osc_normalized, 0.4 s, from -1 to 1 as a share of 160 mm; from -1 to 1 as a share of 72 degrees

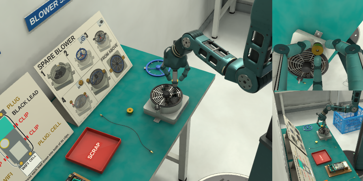R 406 40 91, 0 0 -100, -94 -33 0, 36, tips 0 -26 152, 23 13 152, -23 13 152. Camera -400 712 1076, 61 -36 -70, -57 -82 -7

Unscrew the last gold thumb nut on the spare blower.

[-0.003, -0.001, 0.001, -0.004, 0.000, -0.009, 0.52, 0.000, 0.008, 0.000, 0.000, 0.000, 0.000, 0.007, -0.001, 0.000]
